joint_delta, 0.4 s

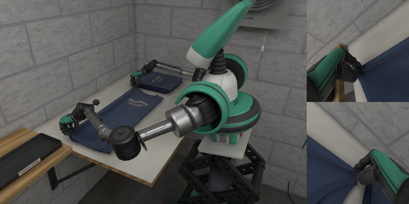R joints 60 43 -36 66 53 -53 1, 705 -360 853, 15 1 -99, 98 11 15, 0, tips 15 38 124, 22 52 126, 5 51 125, -12 47 121, -28 85 110. L joints 74 49 -68 81 48 -49 39, 688 270 854, 15 -3 -99, -99 0 -15, 0, tips 15 -36 125, 21 -51 126, 6 -51 125, -13 -47 122, -28 -48 109. Torso joints 211. Base. Camera -142 978 1563, 41 -78 -47, -88 -47 1

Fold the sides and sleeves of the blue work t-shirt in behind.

R527453492407500537454500t505538478i497474486m500489494r500501500 L491461497434485541487499t505457476i497525487m499511493r500500500l500500500 B500500500
